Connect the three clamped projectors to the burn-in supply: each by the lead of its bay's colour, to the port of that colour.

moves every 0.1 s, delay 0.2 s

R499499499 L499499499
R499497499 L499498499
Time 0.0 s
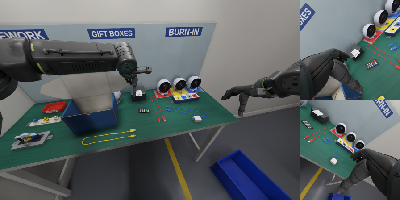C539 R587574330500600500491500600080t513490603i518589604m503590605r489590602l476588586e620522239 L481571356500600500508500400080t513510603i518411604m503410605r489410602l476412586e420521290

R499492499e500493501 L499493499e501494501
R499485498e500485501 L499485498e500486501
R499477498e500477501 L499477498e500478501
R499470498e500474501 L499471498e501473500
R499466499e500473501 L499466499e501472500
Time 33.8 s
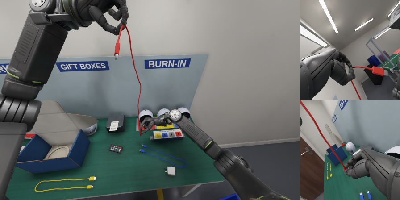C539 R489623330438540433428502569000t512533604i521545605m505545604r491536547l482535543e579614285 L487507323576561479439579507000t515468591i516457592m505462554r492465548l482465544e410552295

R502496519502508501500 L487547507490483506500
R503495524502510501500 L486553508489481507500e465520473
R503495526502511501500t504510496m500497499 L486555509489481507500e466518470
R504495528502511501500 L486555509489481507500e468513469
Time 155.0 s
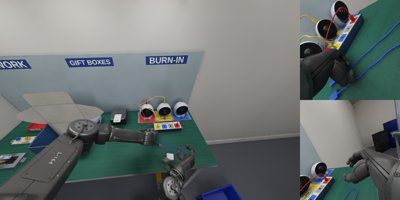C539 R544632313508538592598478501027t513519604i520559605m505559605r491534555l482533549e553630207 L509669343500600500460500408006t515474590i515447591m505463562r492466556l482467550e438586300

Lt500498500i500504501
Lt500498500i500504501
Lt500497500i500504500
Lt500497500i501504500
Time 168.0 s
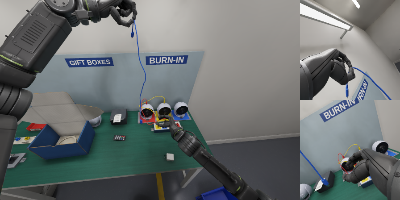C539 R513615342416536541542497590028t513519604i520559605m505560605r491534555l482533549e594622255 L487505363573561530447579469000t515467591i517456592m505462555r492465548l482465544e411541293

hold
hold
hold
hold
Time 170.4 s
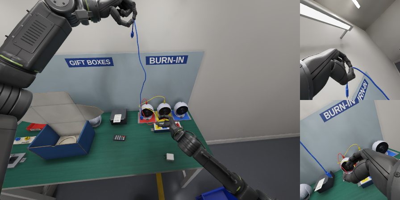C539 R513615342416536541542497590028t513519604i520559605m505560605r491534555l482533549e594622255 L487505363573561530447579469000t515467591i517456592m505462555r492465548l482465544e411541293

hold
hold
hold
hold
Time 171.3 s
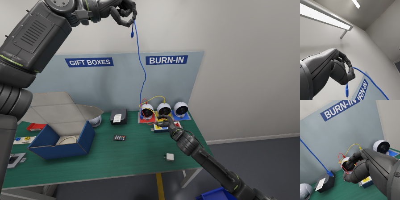C539 R510616343416536540542497591028t513519604i520559605m505560605r491534555l482533549e591623257 L487505363573561530447579469000t515467591i517456592m505462555r492465548l482465544e411541294

R475506510e478504517
R485503505
hold
R498500499
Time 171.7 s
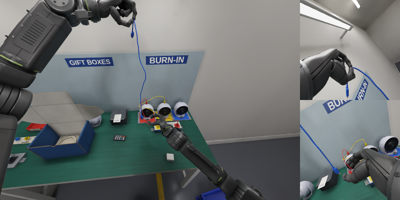C539 R500618348415538538540498592028t513519604i520559605m505560605r491534555l482533549e583625263 L487505363573561530447579469000t515467591i517456592m505462555r492465548l482465544e411541293

hold
hold
R492499504t500502500i500499500m500498500l501499501
R484497509t500504500
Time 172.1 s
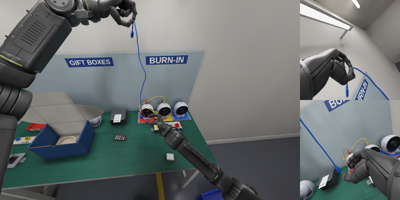C539 R498619348415538537540498592028t513519604i520559605m505560605r491534555l482533549e581626264 L487505363573561530447579469000t515467591i517456592m505462555r492465548l482465544e411541293

R480497511501500500500t500502500
R480497510t500504499i500499500m500498499
R482498508t501510498i500495500m500495499r500500498l500500498
R484499506t500499500i500499500m500500501r500500501l500501500
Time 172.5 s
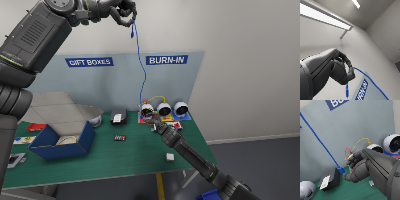C539 R494619351415538537540498592024t513522604i520558605m505558605r491534555l482532550e577626267 L487505363573561530447579469000t515467591i517456592m505462555r492465548l482465544e411541293

R489499503m500501501r500500501
R495499501i500502500r500500501l500500501
hold
hold
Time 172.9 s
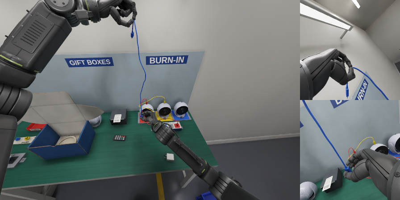C539 R488618354415538537540498592020t513524604i520556605m505557605r491534555l482533550e571627269 L487505363573561530447579469000t515467591i517456592m505462555r492465548l482465544e411541293

hold
hold
hold
R501500499
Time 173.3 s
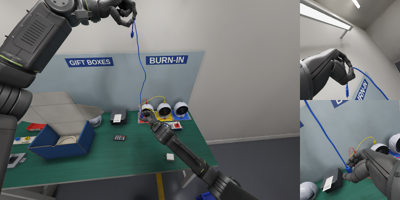C539 R488618354415538538540498592023t513521604i520557605m505558605r491534556l482533550e571627270 L487505363573561530447579469000t515467591i517456592m505462555r492465548l482465544e411541293

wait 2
R502498500500501499500
R502498501499502498500
R502497500
R501498500500502499500
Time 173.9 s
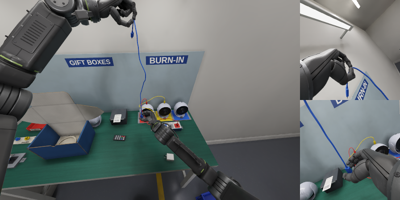C539 R488618354416538538540498592023t513521604i520557605m505558605r491534556l482533550e571627270 L487505363573561530447579469000t515467591i517456592m505462555r492465548l482465544e411541293

hold
hold
hold
Rt500502500i500498500m500497500
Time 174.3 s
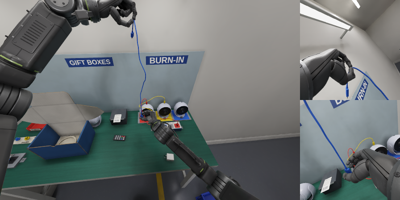C539 R489618354417540539542497591023t513521604i520557605m505558605r491534556l482533550e570627270 L487505363574561530447579469000t515467591i517456592m505462555r492465548l482465544e411541293

Rt500505500i500496500m500495500
Rm500495500
Rt500504500i500496500m500495500
Rt500503500i500496500m500495500
Rt500503500i500496500m500495500
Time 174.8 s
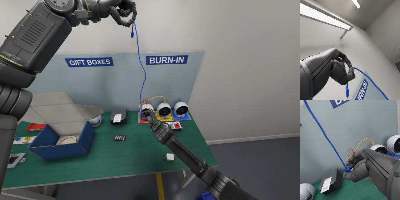C539 R489618354417540540542497591016t513525604i520554605m505554605r491534556l482533550e570627270 L487505363574561530447579469000t515467591i517456592m505462555r492465548l482465544e411541293

Rt500503500i500496500m500494499
Rt500504500i500496500m500494499
Rt500504500i500496500m500495500
Rt500499500i500495500m500501500
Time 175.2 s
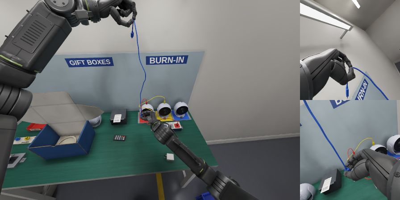C539 R489618354417540540542497591008t513528604i520550605m505548605r491534556l482533550e570627270 L487505363574561530447579469000t515467591i517456592m505462555r492465548l482465544e411541293

Ri500495500m500501500
Rt500504499i500499500m500497499
Rt501512497i499498499m499493498r500500499l500500499
Rt502518494i499496497m499491496r500500497l501500498
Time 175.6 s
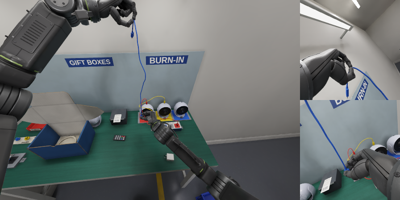C539 R489618354417540540542497591006t513527605i520545606m506547606r491534556l482533550e570627270 L487505363574561530447579469000t515467591i517456592m505462555r492465548l482465544e411541293

Rt502518493i498493496m499491495
Rm499490495l501501498
Rr500500498l501500498
Rr500500498
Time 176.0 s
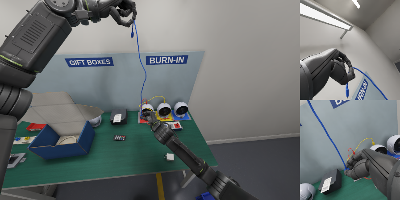C539 R489618354417540540542497591002t513530604i520546605m505545606r492534553l482533548e570627270 L487505363574561530447579469000t515467591i517456592m505462555r492465548l482465544e411541293

Rr500500498l500500498
hold
Rr500500498l500500498
B503500503
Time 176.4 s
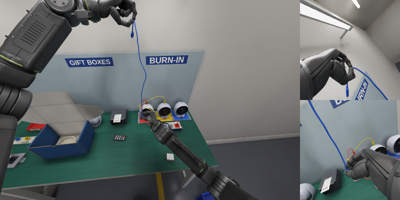C539 R489618354417540540542497591002t513531604i520546605m505545606r492533551l482533546e570627270 L487505363573561530447579469000t515467591i517456592m505462555r492465548l482465544e411541293

B511501512
Rr500501498l500501499 B523502523
B534503534
L497502505499500500500 B541503542
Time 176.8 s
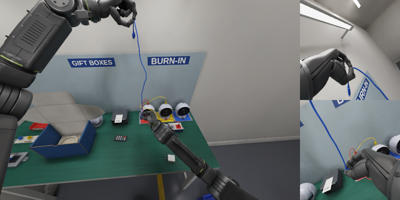C539 R488617355417539540542497591002t513531604i520546605m505545606r492533550l482533544e570627270 L487504363573561530447579469000t515467591i517456592m505462555r492465548l482465544e411541295

B545504546
B545504546
Rr500501499l500501499 B541504543
R500498495 B534503536
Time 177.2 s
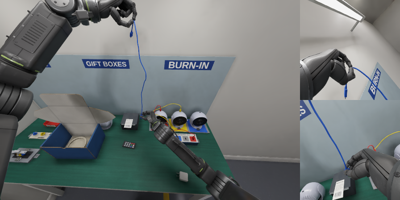C540 R488618355417540540542498591002t513531604i520546605m505545606r492534548l482534544e571627266 L487505363573561529447579468000t515467591i517456592m505462555r492465548l482465544e413541292

B524502525
B513501513
hold
hold
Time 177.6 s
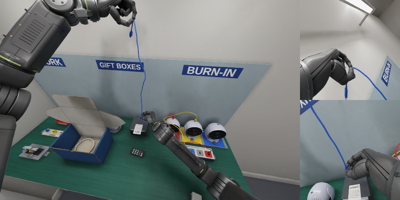C540 R489618353417540540542497591002t513531604i520546605m505545606r492535547l482535543e571627267 L487505362574561529447579468000t515467591i517456592m505462555r492465548l482465544e412540291

hold
hold
hold
hold
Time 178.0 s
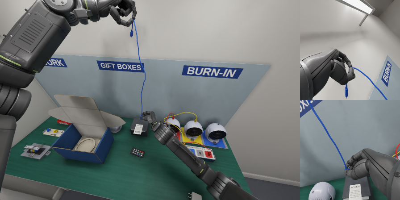C539 R488618354417539540542497591002t513531604i520546605m505545606r492535547l482535543e570627270 L487504363573561530447579469000t515467591i517456592m505462555r492465548l482465544e410540294

hold
hold
L501499497
hold
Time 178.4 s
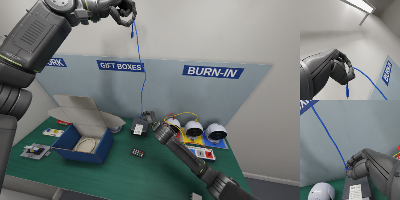C540 R489618354417540540542497591002t513531604i520546605m505545606r492535547l482535543e570627269 L487505363573561529447579469000t515467591i517456592m505462555r492465548l482465544e411540293

hold
hold
hold
hold
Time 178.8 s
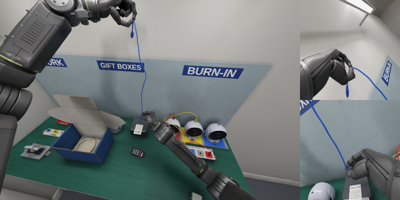C539 R489618354417540540542497591002t513531604i520546605m505545606r492535547l482535543e570627270 L487505363573561529447579469000t515467591i517456592m505462555r492465548l482465544e411540293

R512502493500505501500 L504512498500501502500
R524505486500510502500 L509527498500501504500
R537508478500516503500 L514543497500502506500
R545510473500520504500e504515449 L517553496499503507500
R549511471500523504500e501513445 L518560496499504508500
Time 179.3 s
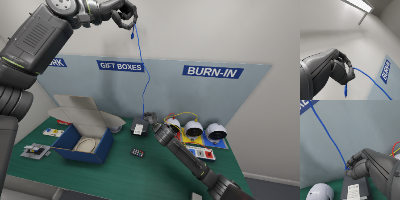C539 R492619353419539543546498589002t513531604i520546605m505545606r492535547l482535543e571628266 L488508363572563529445578469000t515467591i517456592m505462555r492465548l482465544e411542293

R550511471500524504500e499510444 L518563496499504509500
R549511471500525503500e495508446 L518563497500504509500
R548511472500525502500e492505449 L519563497499503509500e501521502
R547510472500525501500e489503453 L519562497499503509500e503520503
